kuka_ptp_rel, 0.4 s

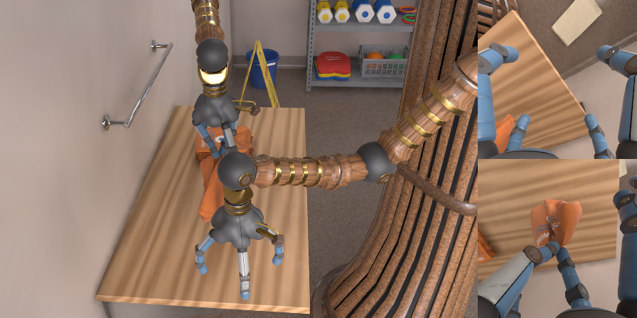R joints 51 92 -107 119 83 -74 71, 578 -210 324, 0 0 -100, 100 -3 0, 0, tips 0 -8 182, 116 0 177, 1 9 183, -116 0 177. L joints -48 30 46 93 -22 -113 -113, 668 78 189, 0 -1 -100, 35 94 -1, 160, tips 0 90 179, 89 0 179, 0 -90 179, -89 0 179. Torso joints 546. Base. Camera 1031 821 1080, -37 -73 -57, -89 46 -3

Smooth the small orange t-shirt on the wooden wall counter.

R: PTP_REL {A1 -7.39, A2 -0.50, A3 1.04, A4 -4.92, A5 1.19, A6 -0.90, A7 0.35}
L: PTP_REL {A1 4.79, A2 0.40, A3 0.68, A4 0.18, A5 -0.66, A6 -0.06, A7 -3.41}
L: GRIP(160.6)
SET_torso({t1 -2.5})
SET_base({forward -17.9, left -24.1, turn_left -2.56})
